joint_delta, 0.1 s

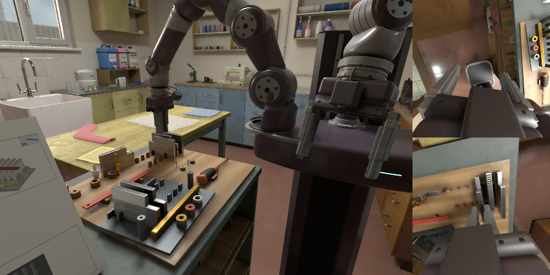R joints 93 25 16 102 0 38 -1, 40 -578 117, 0 1 -100, -100 3 0, 16. L joints -50 -1 9 130 -17 28 41, 287 -40 215, 27 -11 -96, -40 -92 0, 94. Torso joints 731. Base. Camera 678 -71 365, -84 -43 -33, -46 89 1

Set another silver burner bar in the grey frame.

R500503504501497489503500 L500500500500499500501500 B500500500
